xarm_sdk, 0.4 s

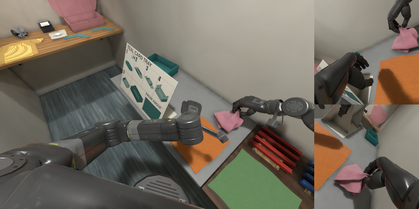R 513 -290 905, 13 8 -99, 61 78 14, 4, tips 15 41 122, 20 60 125, 4 60 125, -13 55 122, -27 56 110. L 402 -55 953, 28 4 -96, -95 15 -27, 40, tips 15 -19 124, 21 -74 125, 4 -75 125, -13 -75 121, -27 -76 109. Base. Head 14 52. Camera 67 16 1443, 59 15 -79, 24 -97 0
right.set_servo_cartesian([512.8, -289.7, 905.1, 171.9, 3.1, 141.4])
right.set_gripper_position(31)
right.move_thumb(15.0, 41.3, 122.3)
right.move_index(20.4, 59.6, 124.8)
right.move_middle(4.4, 60.1, 124.6)
right.move_ring(-12.8, 55.2, 121.7)
right.move_little(-27.0, 56.3, 109.5)
left.set_servo_cartesian([402.4, -54.5, 953.0, -164.2, 4.9, -97.8])
left.set_gripper_position(353)
left.move_thumb(14.8, -19.5, 124.3)
left.move_index(21.0, -73.9, 125.4)
left.move_middle(4.0, -74.7, 125.4)
left.move_ring(-12.7, -75.2, 121.4)
left.move_little(-27.4, -76.4, 109.0)
base.move(0.0, 0.0, 0.0)
head.move(14.1, 52.1)

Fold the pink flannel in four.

right.set_servo_cartesian([505.3, -281.2, 957.5, 171.7, 0.9, 131.7])
right.set_gripper_position(0)
right.move_thumb(19.0, 69.3, 108.2)
right.move_index(19.8, 42.1, 117.8)
right.move_middle(4.7, 50.6, 120.7)
right.move_ring(-12.8, 54.2, 121.7)
left.set_servo_cartesian([402.5, -54.5, 953.1, -164.2, 4.9, -97.8])
left.set_gripper_position(351)
left.move_thumb(15.0, -19.9, 124.3)
left.move_index(21.0, -74.0, 125.4)
left.move_middle(4.0, -74.3, 125.3)
left.move_ring(-12.6, -75.3, 121.4)
left.move_little(-27.4, -76.5, 109.0)
base.move(-0.2, -0.1, 0.0)
